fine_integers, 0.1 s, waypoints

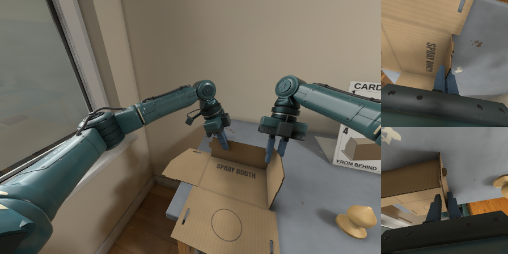R 505 -84 87, -44 3 -90, -1 -100 -3, 15. L 550 60 68, -1 -44 -90, 100 -1 0, 2. Base. Camera 113 31 398, 80 30 -52, 35 -94 0
50463,-8351,8736,-30286,-25,7096,1459,55035,5976,6825,19847,19611,-4590,220,0,0,0

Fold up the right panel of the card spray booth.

50521,-7904,8607,-30512,53,7094,1331,55081,5909,6507,19777,19671,-4508,0,32,29,2
